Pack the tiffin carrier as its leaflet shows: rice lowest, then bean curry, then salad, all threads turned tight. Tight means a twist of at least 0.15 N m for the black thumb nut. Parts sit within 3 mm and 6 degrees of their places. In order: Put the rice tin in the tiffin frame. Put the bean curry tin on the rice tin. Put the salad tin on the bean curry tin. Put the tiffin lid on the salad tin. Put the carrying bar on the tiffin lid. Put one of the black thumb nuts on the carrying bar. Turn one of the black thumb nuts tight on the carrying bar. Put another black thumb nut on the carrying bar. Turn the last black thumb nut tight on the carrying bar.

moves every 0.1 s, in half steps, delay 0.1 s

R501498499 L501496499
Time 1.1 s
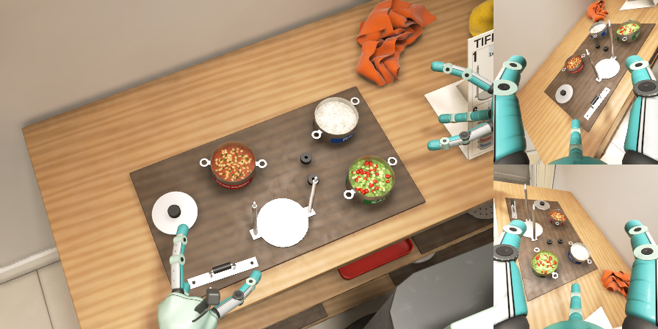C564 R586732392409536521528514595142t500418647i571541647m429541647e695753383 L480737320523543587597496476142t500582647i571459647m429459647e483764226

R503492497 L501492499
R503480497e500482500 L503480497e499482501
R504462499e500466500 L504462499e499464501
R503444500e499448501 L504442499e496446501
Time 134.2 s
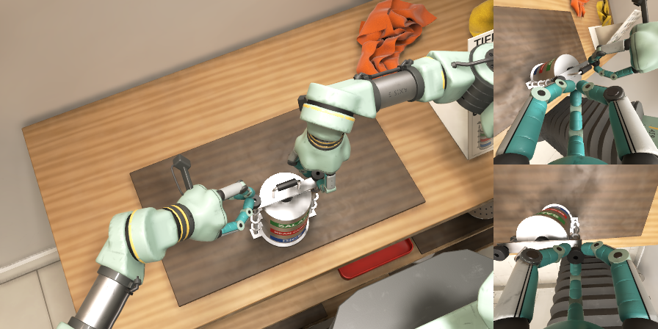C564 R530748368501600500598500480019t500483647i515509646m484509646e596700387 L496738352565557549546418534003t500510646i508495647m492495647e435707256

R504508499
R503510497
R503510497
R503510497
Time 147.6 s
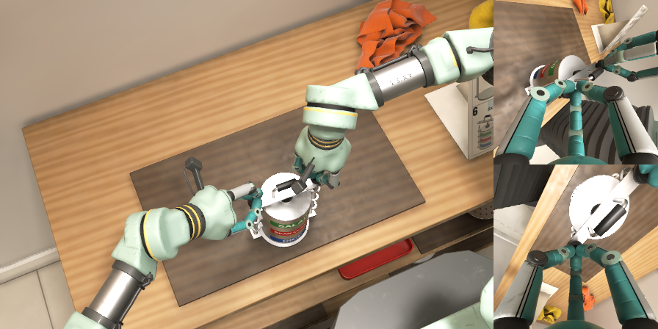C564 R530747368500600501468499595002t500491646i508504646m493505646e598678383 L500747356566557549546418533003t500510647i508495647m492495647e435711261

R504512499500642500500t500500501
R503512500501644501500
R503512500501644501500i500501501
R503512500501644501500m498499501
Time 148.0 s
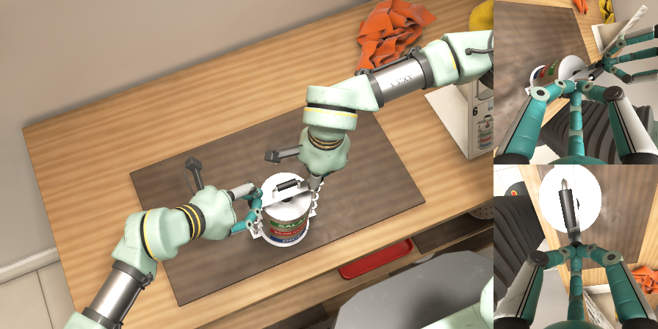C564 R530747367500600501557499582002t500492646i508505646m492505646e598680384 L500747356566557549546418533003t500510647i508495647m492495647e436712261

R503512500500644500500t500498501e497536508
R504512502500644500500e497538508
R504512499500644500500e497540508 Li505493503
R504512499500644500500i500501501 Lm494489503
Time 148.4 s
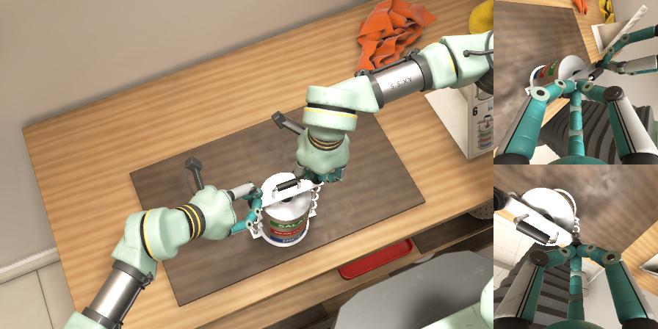C564 R530747368500600501599500513002t500491646i508504646m493505646e598685385 L500747356566557549546418533003t500510647i508495647m492495647e436711261

R504512499500644500500
R504512499500644500500t500498501
R504512499501644499500t500498502m497500502
R504512499501644499500
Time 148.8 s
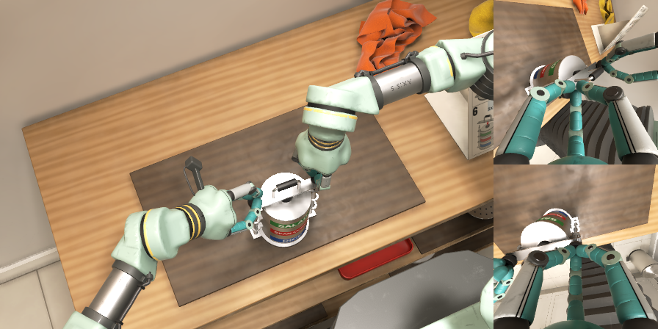C564 R530747368500600502583501443002t500491646i508504646m492504646e597689386 L500747356566557549546418533003t500510647i508495646m492495646e436711261

R501512499500644500500t500497502i500502501e493546504
R503514500501644501500e493550504
R503514500500644500500t500497501e491550503 Li505493504m494489504
R503514500500644500500e490548501
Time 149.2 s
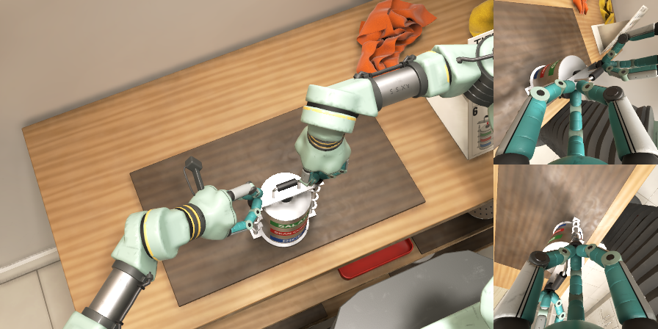C564 R530747368501600501503501400002t500491647i508504647m493504646e596695386 L500747356566557549546418533003t500510647i508495647m492495646e436711261

R503514500500646500500e489550500
R503514500501646501500t500497501i500503501
R503514500501644501500m496501502 Li505493503
R503512500500644500500t500497501
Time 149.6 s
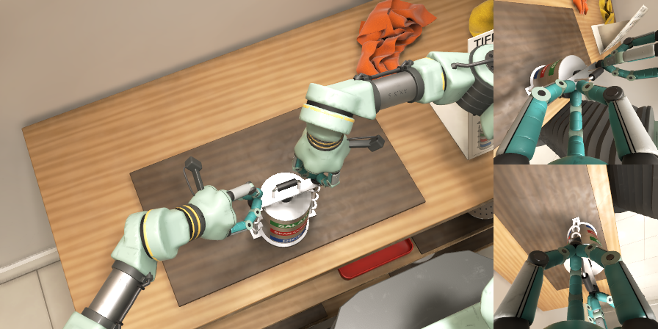C564 R530747368501600501428501431002t500491647i508504646m493504646e595702386 L500747356566557549546418533003t500510647i508495647m492495646e435711261

R503512500500644500500e492540497
R503512500500636500500i500504501e492532497
R503512500500598500500 Lm495489504
Rm495501502 Li505493502
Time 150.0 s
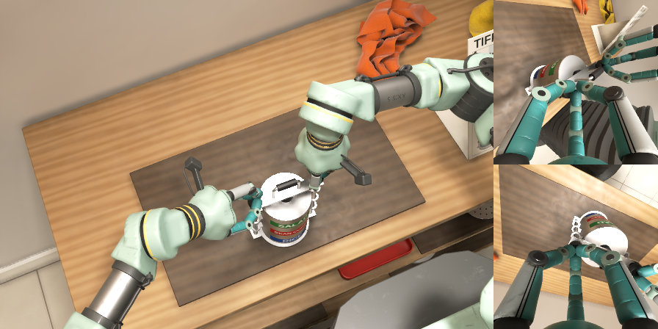C564 R530747368501600500400501494002t500490646i508504646m492504646e594706386 L500747356566557549546418533003t500510647i508496647m492495646e435712261

R503512500500520500500m495502502
hold
Ri501504502
Rt500497502
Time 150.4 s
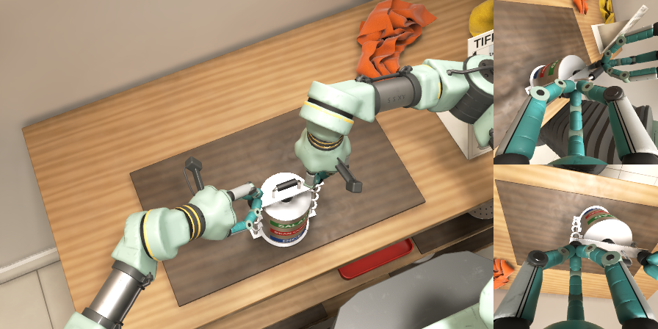C564 R530747368501600501400501498002t500490646i508504646m492504646e594706386 L500747356566557549546418533003t500510647i509495647m492495646e435712261

R503510500
R503502500i501505502
R503492500499494499500i502505502 Lm494489504
R503492500499454499500m496502502
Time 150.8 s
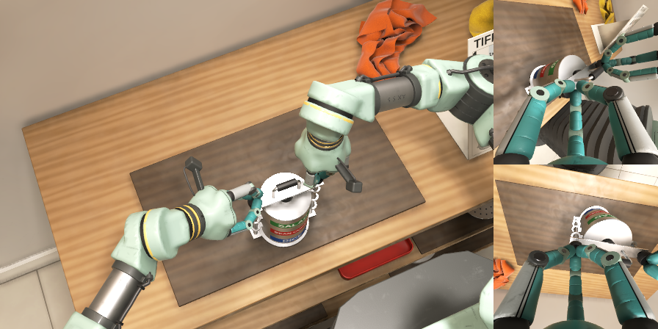C564 R530747368501600500400501497005t500489647i507506647m490505647e594706386 L500747356566557549546418533003t500510647i509495647m492495646e435712261

R503492500499410499500t500499500
R503496500500376500500t500502499i500498499m502500499
R504496499500364500500i499496499m504499499
R504498499500360500500t500502499m504499498
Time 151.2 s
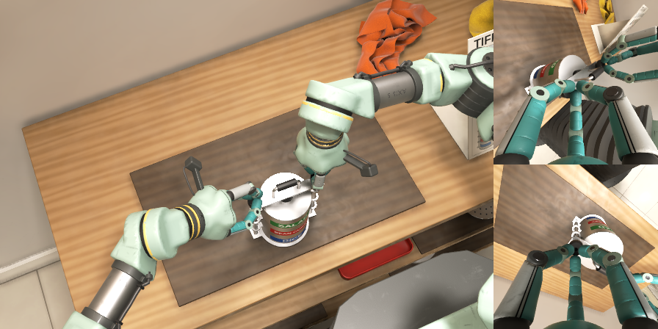C564 R530746368501600501427502432005t500490647i509506647m490506647e595700386 L500747356566557549546418533003t500510647i509495646m492495646e435712261

R503498500500360500500m502499499
R501498499499360499500i500499499
R501498499499360499500
R503498500499360499500e504472499 Li504492503
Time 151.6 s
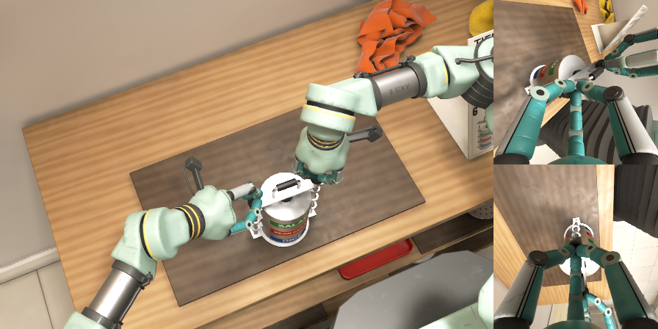C564 R530746367501600501490502400003t500490647i508505646m492505647e596693386 L500747356566557549546418533003t500510647i509495646m492495646e435712261

R503498500500360500500 Lm494488505
R503498500500358500500
R503498500500358500500 Li503493503
R503498500499358499500
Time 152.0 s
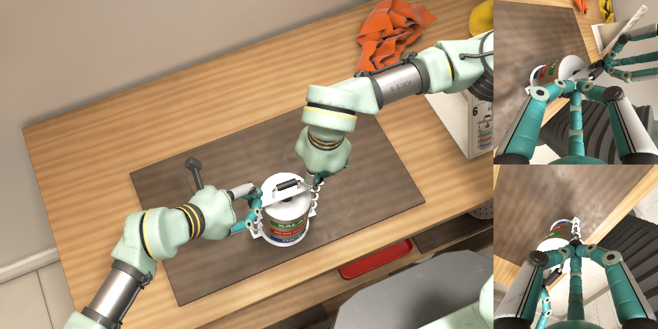C564 R530746368500600502568501426003t500490647i508505646m492505647e597688386 L500747356566557549546418533003t500510647i509495647m492495647e436711261

R503496500499360499500
R503498500499360499500e503484497 Lm493488503
R503498500499360499500
R503498500499360499500
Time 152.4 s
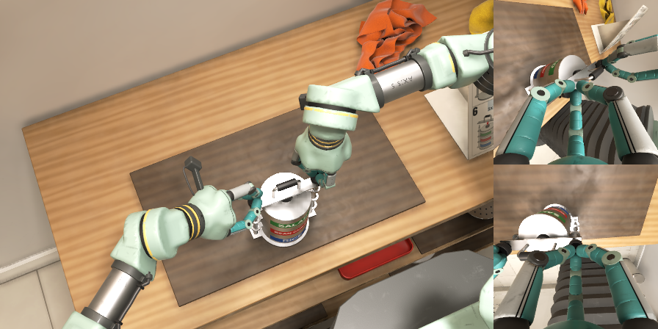C564 R530746368500600501599500511003t500490647i508505646m492505647e598684385 L500747356566557549546418533003t500510647i508495647m491495647e436711261

R501498499499360499500
R501498499499358501500
R501498499499358501500 Li504493502
R503498500499358499500 Lm495489503
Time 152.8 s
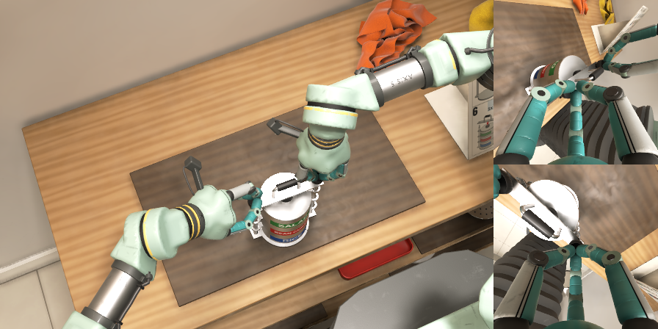C564 R530746368500600500567500575003t500490647i508505646m492505647e598680384 L500747356566557549546418533003t500510647i508495647m491495647e435711261

R503498500499360499500
R503498500499360499500
R503498500500360500500
R504498499500358500500
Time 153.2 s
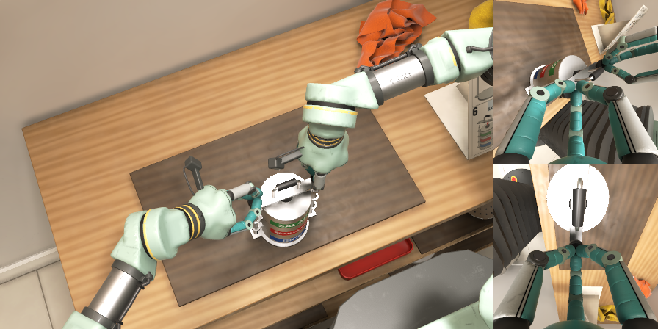C564 R530746368500600500490500599003t500490647i508505646m492505647e598677383 L500747356566557549546418533003t500510647i508495646m491495646e436711261

R503500497500366500500 Lm495488504
R501508499499404499500
R501516499499458499500
R503516500500530500500e496524507
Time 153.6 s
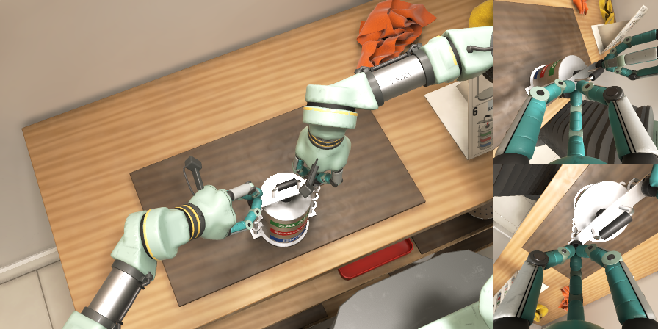C564 R530747368501600500435501576003t500491646i508505646m492505646e597675382 L500747356566557549546418533003t500510647i508495646m491495647e436711261

R503512500500588500500 Lm495488504
R503512500501626501500 Lm495489504
R503512500500640500500 Li503494503m495489504
R503512500500644500500
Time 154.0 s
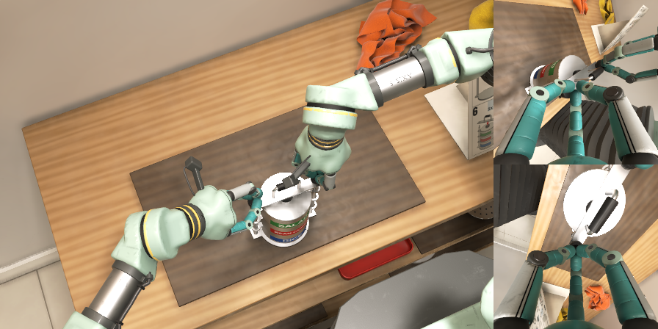C564 R530747368500600500488500599003t500491646i508504646m492505646e598678383 L500747356566557549546418533003t500510647i509495647m492495647e436711261

R503512500500644500500i500500501
R503512500501644501500m499499501
R503512500501644501500t500499501i500501501e500534508
R504512499501644501500i500501501e501538510
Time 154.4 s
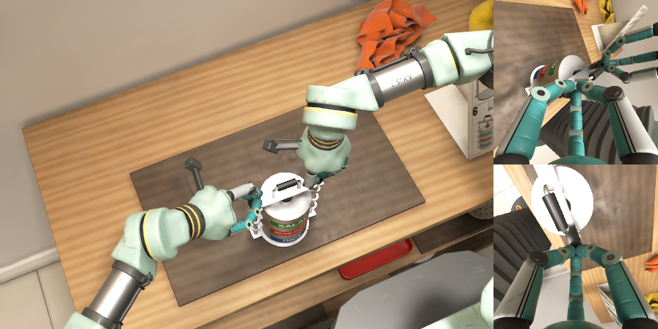C564 R530747368500600501565500576002t500491646i508504646m492505646e598681384 L500747356566557549546418533003t500510647i508495647m492495647e436711261

R504512499500644500500
R504514499500644500500
R504514499500644500500 Li503494502
R504514499500644500500
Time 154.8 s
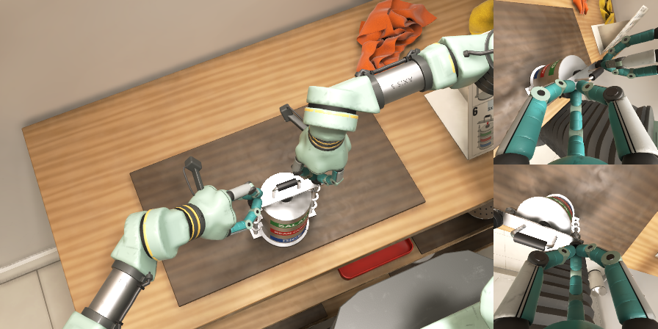C564 R530747368499600501600500502002t500491647i508504647m492505646e598685385 L500747356566557549546418533003t500510647i508495647m492495647e436711261

R504514499500644500500
R504514499500644500500i499502501m498499501
R503514500500644500500
R501514499500644500500e493544504 Lm496488503
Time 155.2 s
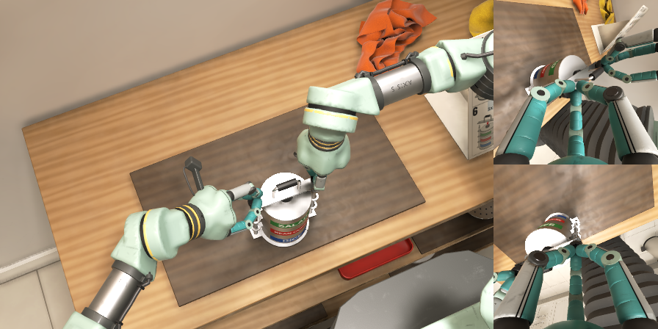C564 R530747368500600502569501427002t500491647i508504647m492504646e598689386 L500747356566557549546418533003t500510647i508495647m492495647e435711261

R501514499500644500500i500503501e493550504
R501514499500644500500
R501514499500644500500 Li502494502
R503514500500644500500i500504501
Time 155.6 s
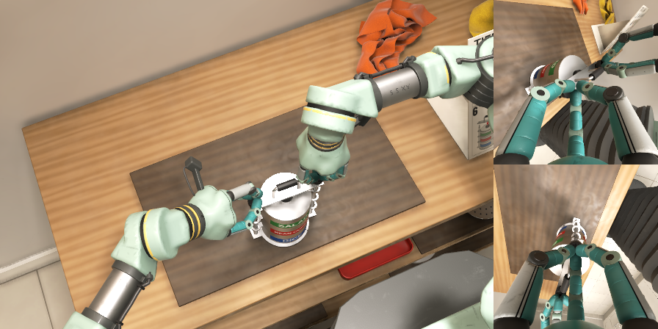C564 R530747368501600502482502402002t500490647i508504647m492504646e596695386 L500747356566557549546418533003t500510647i509495647m492495647e436711261

R503514500500644500500m497500501
R503514500500644500500
R503514500500644500500
R501514499501644501500i500504501e492556497 Le500504503
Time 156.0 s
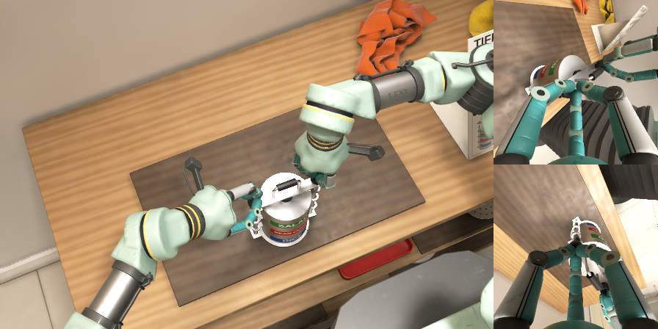C564 R530747368501600501421502439002t500491647i508504646m492505646e595701386 L500747356566557549546418533003t500510647i509495647m492495647e436711261

R501514499501636501500
R501512499500598500500i500505501 Li502494501
hold
hold
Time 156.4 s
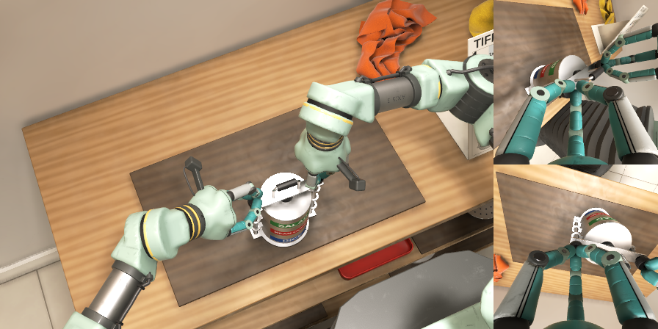C564 R530747368501600501400501497002t500491647i507505646m492505646e594707386 L500747356566557549546418533003t500510647i509495646m492495647e436711261

R503512500500506500500
Rt500498501 Li501494502m495488503
hold
Ri502503502m497500502
R503502500
